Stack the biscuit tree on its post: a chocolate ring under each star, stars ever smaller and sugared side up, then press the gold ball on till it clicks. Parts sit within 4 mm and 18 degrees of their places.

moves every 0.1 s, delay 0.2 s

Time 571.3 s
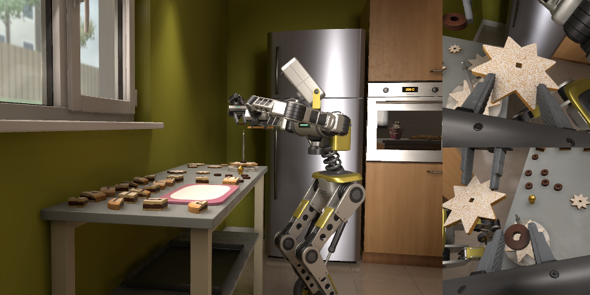C503 R525498851516564425402500479035e566495933 L546502825522553582597500474061e577485721

R506500474 L459500511500499500500
R504502480 L469502509
R502505487 L480505505
R501510494 L490509502
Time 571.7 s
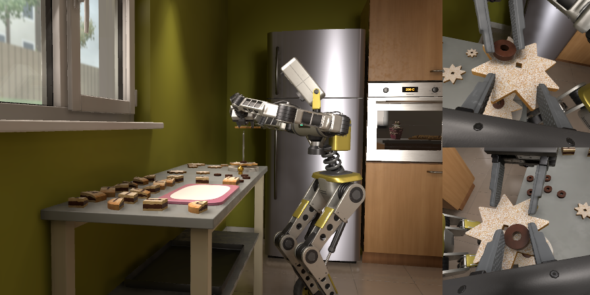C503 R527498839516565425402500479035e561494930 L529503829521553582597500475061e569487734

R501515498 L497511501
R500517501 L500512500
R500516501 L500513499
R500515500 L500514500
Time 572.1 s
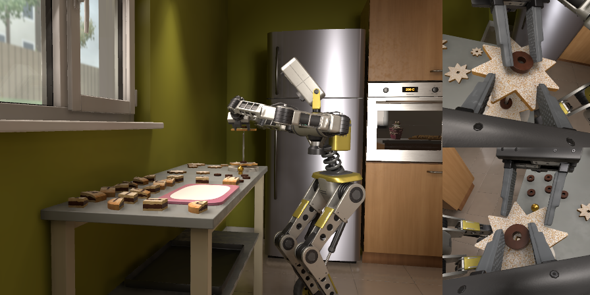C503 R528503837516564425402500479035e560495930 L525507831521553582597500475061e567489739

R500516500 L500515501e501506497
R500523500 L500522500e500507498
R500530500e507505504 L500530499
R499535500e507504504 L500535500
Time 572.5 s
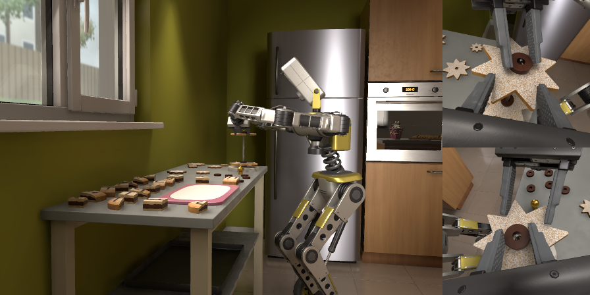C503 R528510837516564425402500479035e562496931 L525513830521553582597500476061e567492738

R500536500e506502503 L500536500
R500537501 L500537500
R500537501500500500497 L500536500
R500537500 L500537500
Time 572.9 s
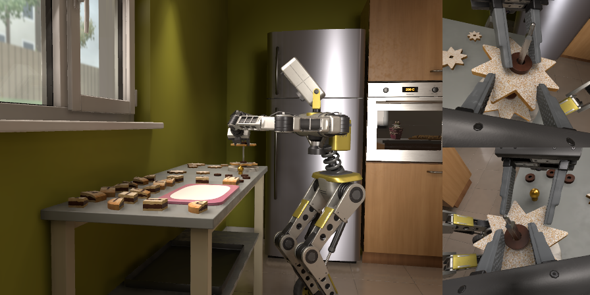C503 R528526837516564425402500479035e565498933 L525528830521553582597500475061e567499737

R500535500 L500536500
R500529500 L500529500
R500521500500500500512 L500521500500500500512
R500511500 L500511500
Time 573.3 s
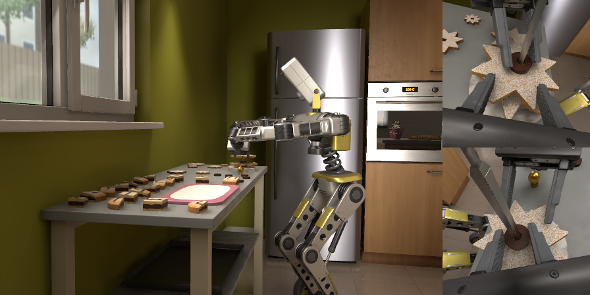C503 R528541837516564425402500479034e565500933 L525544830521553582597500475061e567508738

hold
hold
hold
hold
R498496507 L499496493
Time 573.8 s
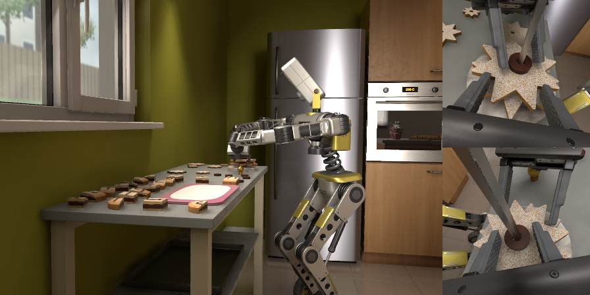C503 R528545837517564425402500479046e565501933 L525548830521553582597500475073e568511738

R497492517 L497492484500499500500
R497490532499501500500 L495488470500496500500
R498491544498503500520 L493487458499492500474
R500497551497504499500 L494491451499488500500
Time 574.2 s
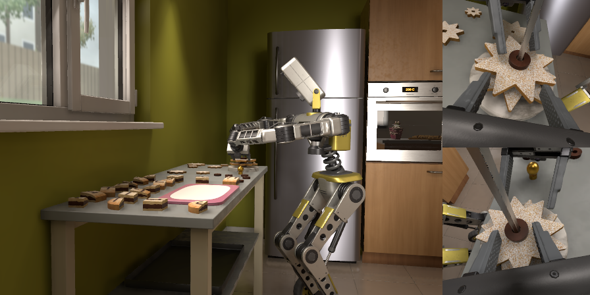C503 R527543842516564425402500479046e567500934 L524546826520553583597500477073e568510736

R503505552496505499500e538498513 L497497449499484500500
R505510552495506499500e537500511 L498502450498482500500
R506511552495506499500e534501508 L498503451498482500500
R505511551495506499500 L498503451498482500500
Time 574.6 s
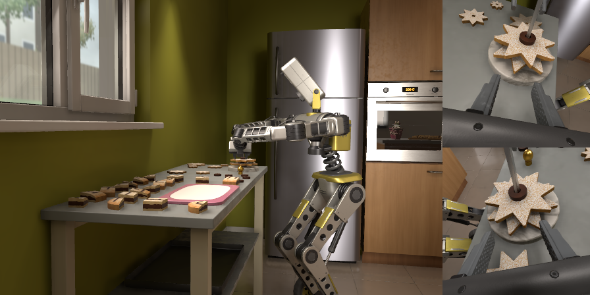C503 R527543864511560421401500486066e582499940 L522543805503554584600500497047e577507719

R505511548496505499500 L498504451498482499500
R504509537497504500500 L499504451498482499500e533490474
R503506524498503500500 L499504451498482499500
R501503511 L498503451498482499500
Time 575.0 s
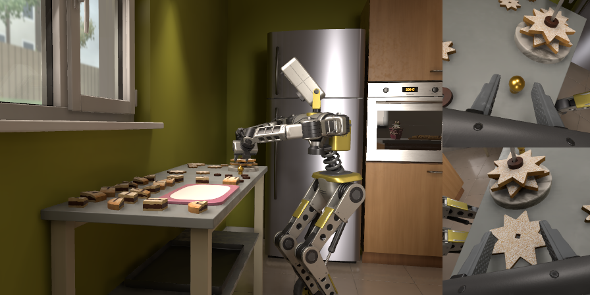C503 R530547885505554416400500494066e595499942 L521544784480557580597500524047e591505704

L498503451498482499500
L498503451498482499500
L498504450498481499500
L498504450498481499500
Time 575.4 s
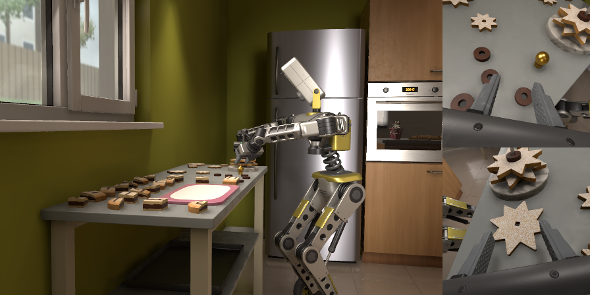C503 R530549890503553415400500496066e597498942 L520546762460559570587500550047e605501695

L498503451498482499500
L499504451499482498500e522493495
L498503451499481498500e518491496
L498503451498482499500
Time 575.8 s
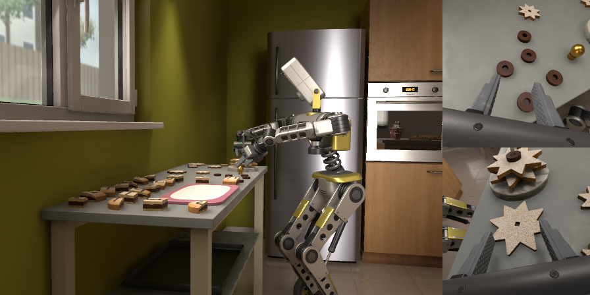C503 R530549890503553415400500496066e597498942 L519547741444562555570500571047e617499691

L499503455498483499500
L499503465499487499500
L499502477500492499500
L499501489500496499500
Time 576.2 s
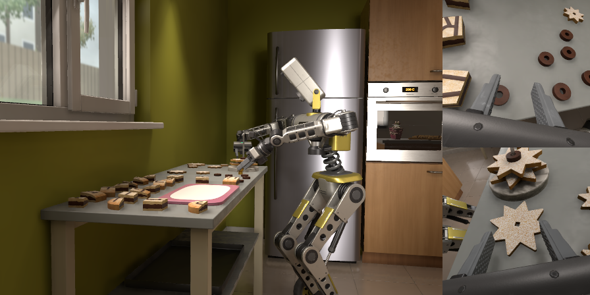C503 R530548890503553415400500496066e597499942 L519548721433564538549500587047e624497689

hold
hold
hold
R500505498 L498505501
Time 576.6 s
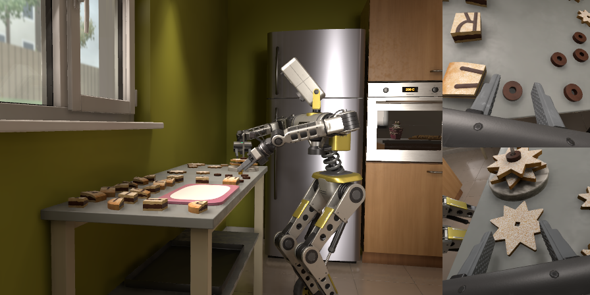C503 R530548890503553415400500496066e597499942 L519549716431564534544500590047e626496689

R501512496 L497512502
R501521493 L495521504
R501527492500500500497 L493526504500500500497
R501524494 L495523503
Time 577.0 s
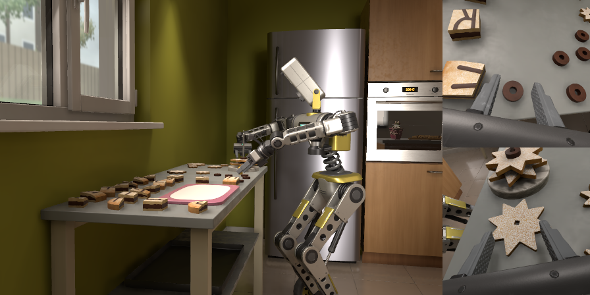C503 R530552888503553415400500496066e597499942 L518552717432564534544500590047e625497689

R501517498500500500497 L498516501500500500497
R501508500 L500508500
R500503500500500500497 L500502500500500500497
hold
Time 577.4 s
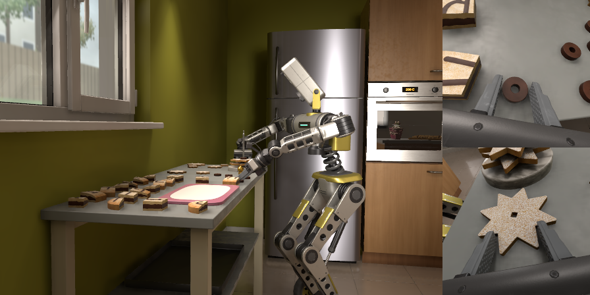C503 R531561886503553415400500496060e593499941 L516561718432564534545500590041e621501690

R499501500501500500497 L500501500500500500497
hold
R499501500501501500497 L500501500500500500497
hold
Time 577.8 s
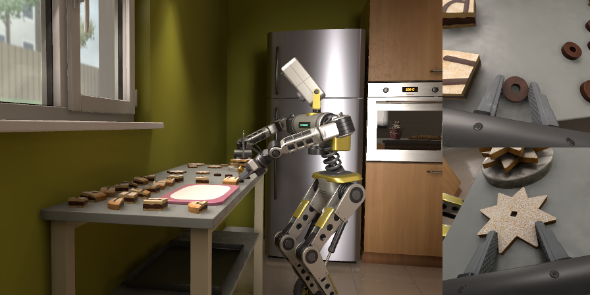C503 R531561886504553415400500496055e593499941 L516561718431564534545500590037e621501690

R500501500500500500500
hold
hold
R500492500 L500492501
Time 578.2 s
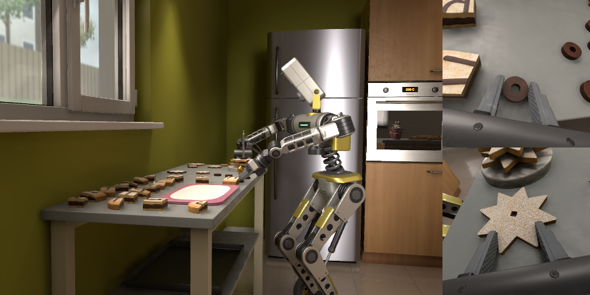C503 R531561886503553415400500496055e593499941 L516561718431564534545500590036e621501690

R499482500 L500483504500501500500
R498466497500500500497 L500471515500505501500
R495455494 L502465527500509500500e499485501
R490450488500499500500e501502500 L503466538500513500500e493485502
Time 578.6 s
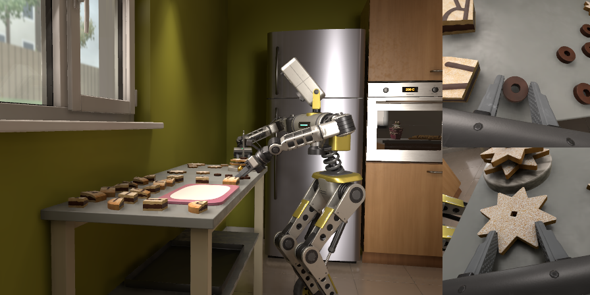C503 R531556886503553415400500496055e594499941 L516556719432564535546500589036e621500689

R485451482 L503472546500516500500
R481455477499498500500 L503475550500517500500
R478458474499498500500 L504475550500517500500
R476460472499498500500 L504474550500517500500
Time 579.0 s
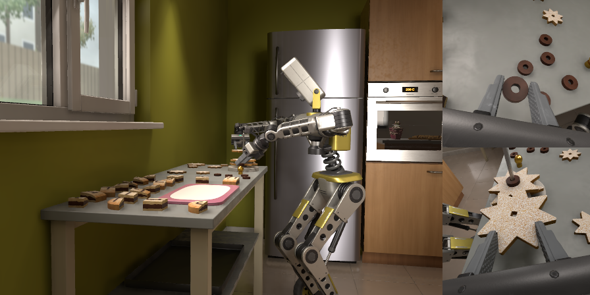C503 R526535880504553416400500495055e595499942 L517543737440564548563500578036e619494690

R475463470500498500500 L504474550500517500500
R473466468500498500500 L504475550500517500500
R471469466500498500500 L504475549500517500500
R470473464499498500500 L503475548501517500500e473489515
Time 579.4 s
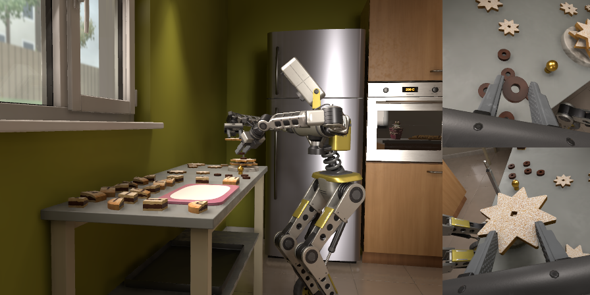C503 R515518868507553416400500491055e580499939 L519532758454565561580500560036e611491693

R469476463499498501500 L503475548501516500500
R469480462500497501500 L504475549500516500500
R470484464e460491469 L504475549500517500500
R476489472499499500500e473491476 L504475548500517500500
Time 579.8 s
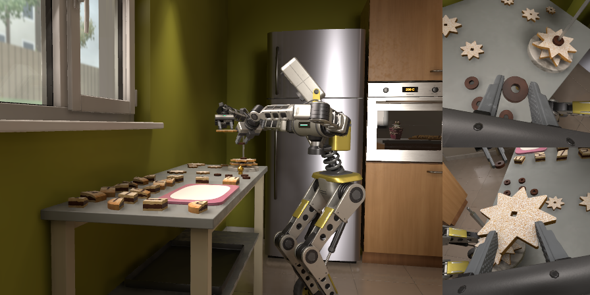C503 R502507853511553416401500488055e561498930 L521521779471564571592500538036e599487700

R485494482499499500500 L504475548500516500500
R493497492 L504475548500516500500
L504476547501516500500
L504476546501516500500
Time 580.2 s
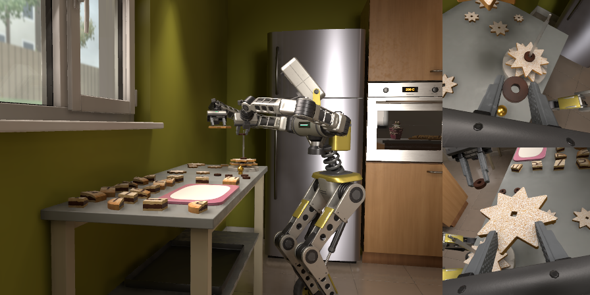C503 R493503842513553416401501485055e548494920 L523510800490565575599500514036e586483711

L504478543500514500500
L503483533500511500500
L502489521500507500500
L500495510501503501500
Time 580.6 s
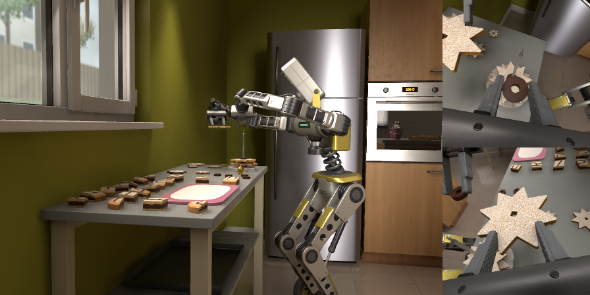C503 R493503842513553416401500485055e547494919 L525500819507565576600500491036e574480728

L500498503
hold
hold
R506500501 L500501502
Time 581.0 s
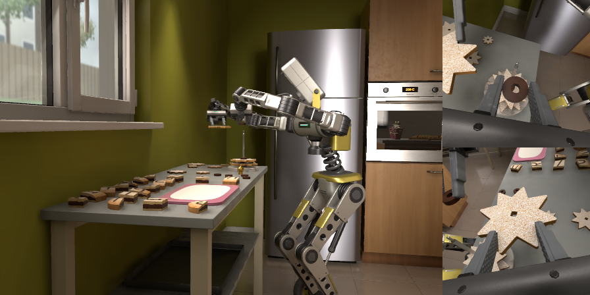C503 R493503842513553416401500485055e547494919 L525498823510564576599500487036e571479734

R514500502 L501501506
R525500504 L502500512e498494508
R535500506 L502499518
R542500508 L503499523
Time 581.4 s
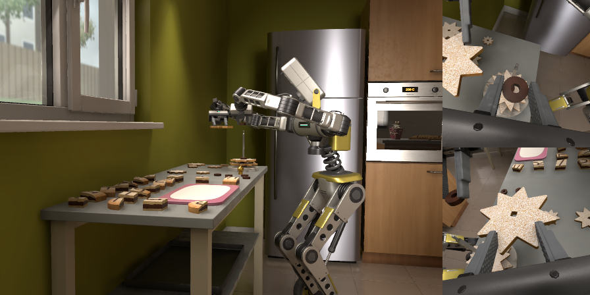C503 R497503842513553416401500485055e549495921 L525498825510564576599500487036e571479735

R545500508 L504500526
R543499507 L503500524
R539500506 L502500520
R529502505 L501502514500500500500
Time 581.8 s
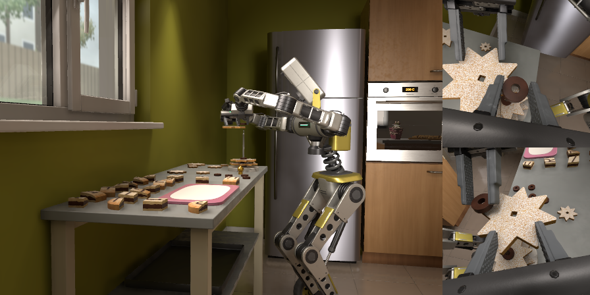C503 R515503845512553416401500485055e561496931 L527498835510564576599500487036e570477740

R518505503 L501505508
R509509501 L501511503
R503512500 L500516501
R500513500 L500518500
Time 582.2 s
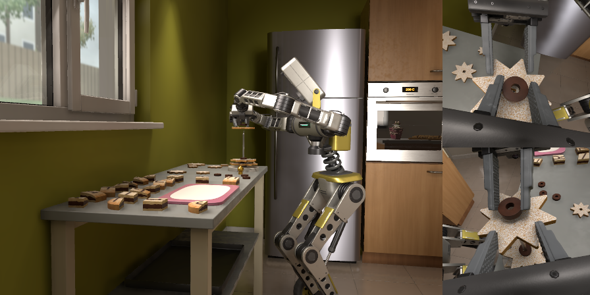C503 R526504847512553416401500485055e572498936 L527500840510564576599500487036e568477745

R499514501 L500518499
R499515500 L500517499
R500518500 L500518500
R500526500 L500526500
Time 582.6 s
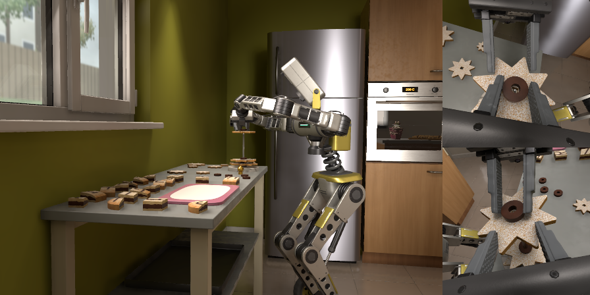C503 R526510847513553416401500485055e574498937 L527507840510564576599500487036e568480744

R500534500 L500534500
R500538500 L500538500
R500538500 L500539500
R500538500 L500539500e498517499
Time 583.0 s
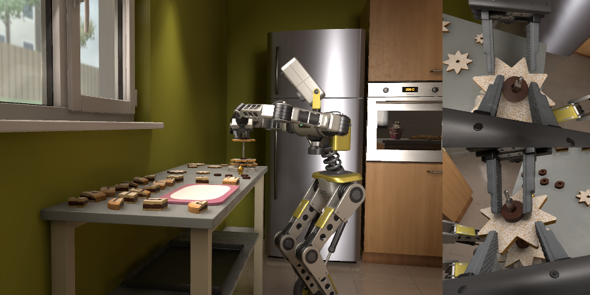C503 R526522847513553416401500485055e575499937 L527520840510564576599500487036e567486742

R500537500 L500538499
R500531501 L500531500
R500523500500500501512 L500522500500500500511
R500512500 L500512500
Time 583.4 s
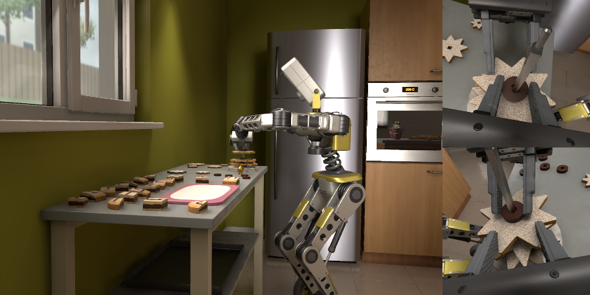C503 R526539847513553416401500485055e575499937 L527536840510564576599500487036e566494742

R500504500500500500500
hold
hold
hold
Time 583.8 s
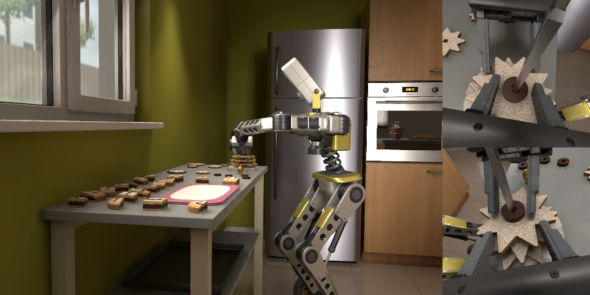C503 R526543847513553416401500485067e575500937 L527540840510564576599500487047e566498742

R498495507 L499496492
R494491514500501500493 L498493483500499500500
R485485521500506500500 L494490469500496500500
R475482524500510500500 L491491458500494500500
R465485517501514500500 L488497450500490500500
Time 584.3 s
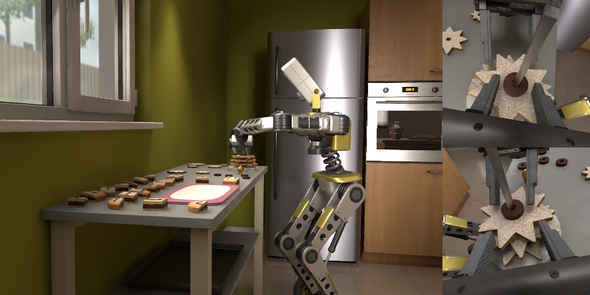C503 R525541850512553416401500486060e576499938 L527539837510564576599500487047e567497739

R459491507501517500500 L486504448500486499500
R457494501500518500500 L485509448500484499500
R458494501500519500500 L485511448500484500500e523498468
R459495502501519500500 L485512448499484500500
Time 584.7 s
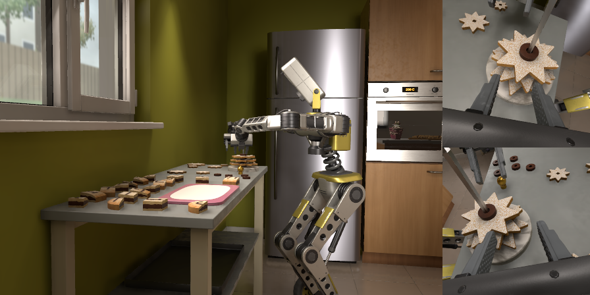C503 R511535857496554416400500505060e577499938 L522537817498564577600500502047e574496724

R460495504501519500500 L485512448499483500500
R463497507501519500500 L485512448500483500500
R466499510501520500500 L485512447500483500500
R469501514500520500500 L485512448500483500500
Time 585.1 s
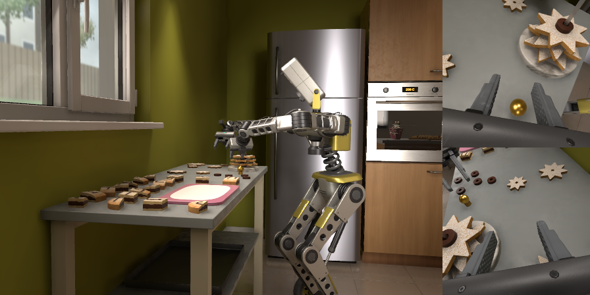C503 R493533858473554421405500532060e572500936 L515542794479565574596500527047e583496711

R472503518500519500500 L486511452500485500500
R476506523501519500500 L489508463500488500500
R480507526501519500500 L492505476499492500500
R484509530500519500500 L497503489
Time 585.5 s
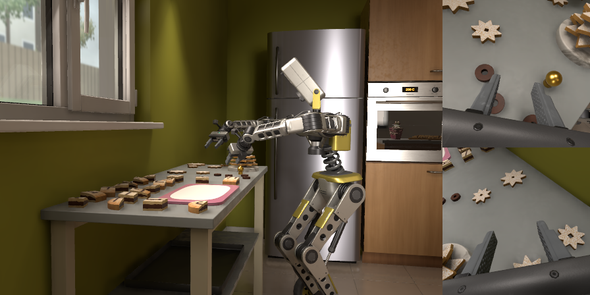C503 R480533864451555432419500558060e570500935 L509547772462564567587500549047e592498703

R487511533500519499500 L499501496500499500500
R490513537500519499500 L500500500
R492514540501519499500
R493515542501519500500
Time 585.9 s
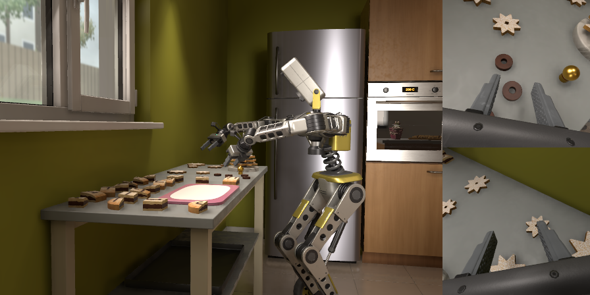C503 R472537877435556448438500578060e573500936 L507549765458565564583500555047e594498701

R494516543500519500500
R495516542500519499500e507502503 Le500500499
R495514539500518499500
R496510530500514500500
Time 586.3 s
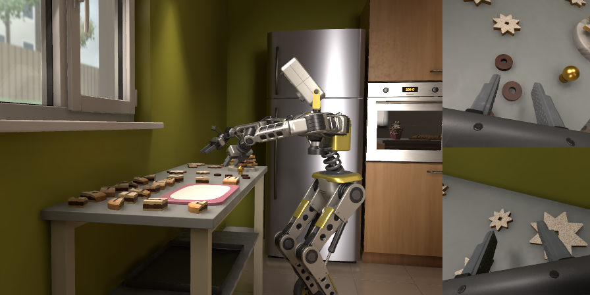C503 R469544894423556469462500593060e577499938 L507549766458564564583500556047e594498701

R497507520500509500500
R498504510
hold
hold
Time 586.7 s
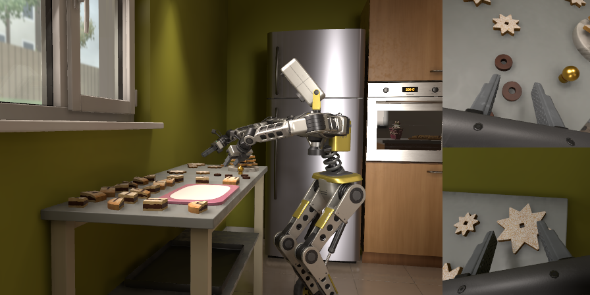C503 R468548908419557485482500598060e578499938 L507549766458564564583500555047e594498701

hold
R500499499500501500500
L500501500
R500500500500500500500 L499505501
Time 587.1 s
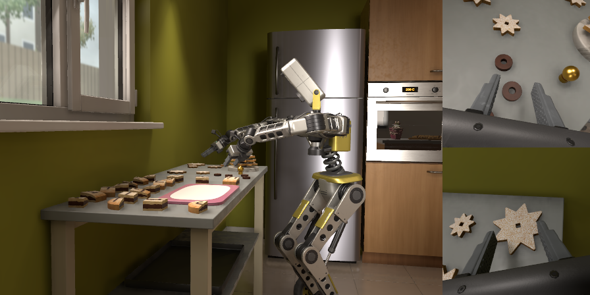C503 R468549908419557486483500599060e578499938 L507549766458564564583500555047e594498701

L498511503
L496521505
L496527506500500500497
L497524505
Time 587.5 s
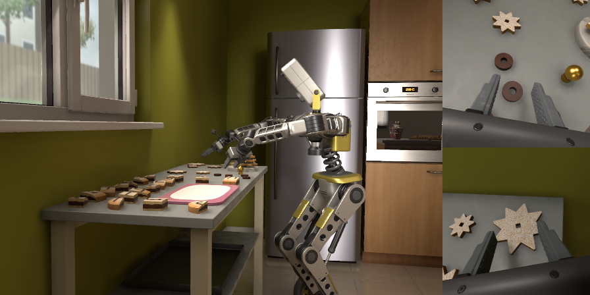C503 R468549908419557486483500599060e578500938 L506552767458564564583500556047e594500702

L499516502500500500497
L500508500
L500502500500500500497
hold
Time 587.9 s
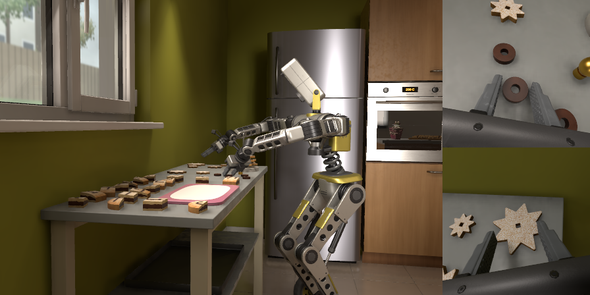C503 R468549908419557486483500599060e578500938 L505561768458564564583500555041e591505704

L500500500500500500497
hold
L500500500500500500497
R500498500
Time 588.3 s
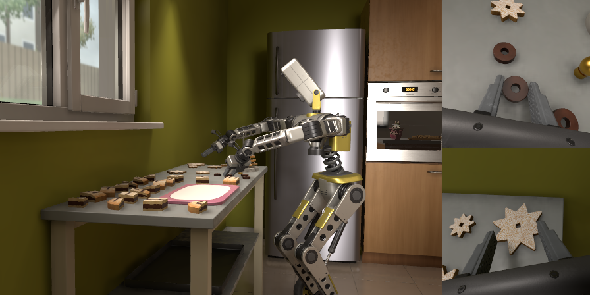C503 R468549908419557486483500599060e578499938 L505561768458564564583500555036e591505704

R499492502500498500500
R498485504500495501500 L500500500500500500497
R497481508500491501500
R496479510500488501500
R496484508500485501500
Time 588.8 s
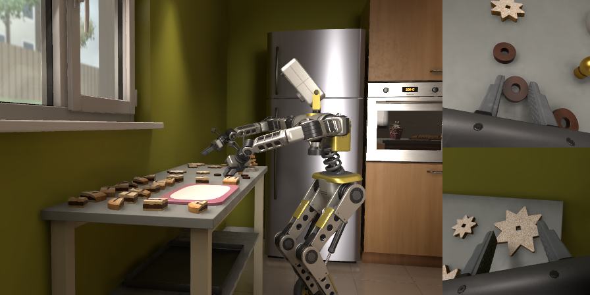C503 R467545909419557483480500598060e579499939 L505561768458564564583500555035e591505704

R497495505499483501500
R497504503499481501500
R498509503500481501500
R498511502500481501500
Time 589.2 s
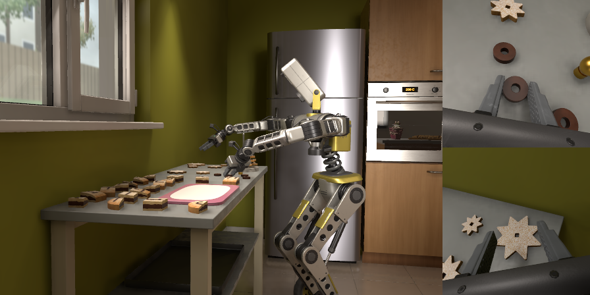C503 R466539913424556467460500592060e579499938 L505561768458564564583500555035e591506704

R499512502499481501500
R499512502499481501500
R499512503500481501500
R499510503500484501500
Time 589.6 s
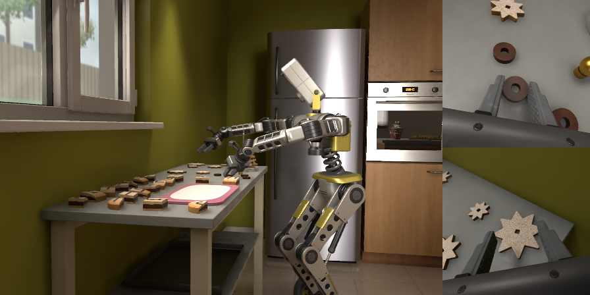C503 R465544914436554446436501577060e571502936 L505561768458564564583500555035e591505704

R499507502500489501500
R500505501500493500500
R500502500500497500500
hold
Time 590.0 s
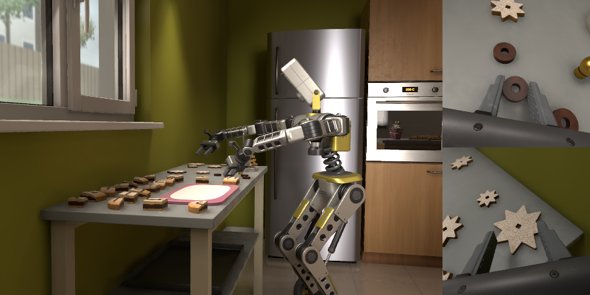C503 R464548915449553432420500560060e560505929 L505561768458564564583500555035e591505704

hold
R499505499
R497512497
R495522495
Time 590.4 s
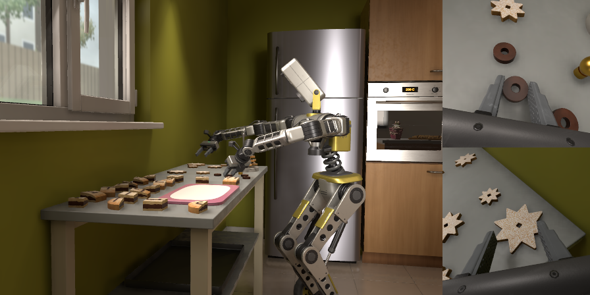C503 R464548915451553431419500558060e558506928 L505561768458564564583500555035e591505704

R495527494500500500497
R496524496
R498517498500500500497
R500509500
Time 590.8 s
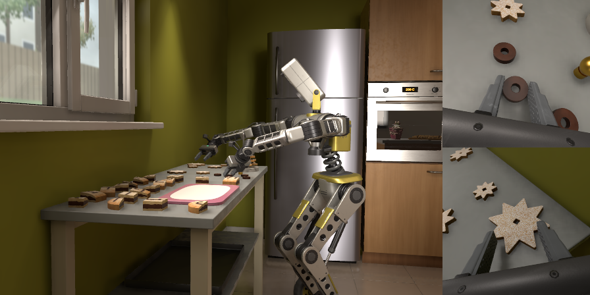C503 R463557913451553431418500558056e555509925 L505561768458564564583500555035e591505704

R501503500500500500497
hold
R500501500500500500497
hold
